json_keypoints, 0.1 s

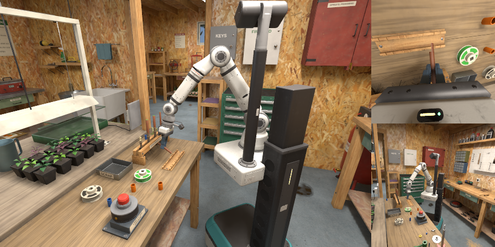R 244 488 887, -4 25 -97, -73 65 20, 10. Base. Camera -722 744 1401, 87 -36 -35, -38 -92 -1
{"arm": {"points": [248.9, 458.1, 1003.0, 255.0, 477.7, 883.8, 232.8, 497.7, 889.8]}, "base": [0.0, 0.0, 0.000]}

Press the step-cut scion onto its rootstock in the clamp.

{"arm": {"points": [243.4, 455.9, 1015.9, 258.4, 497.1, 903.7, 243.3, 509.8, 908.2]}, "base": [0.1, 0.0, 0.000]}
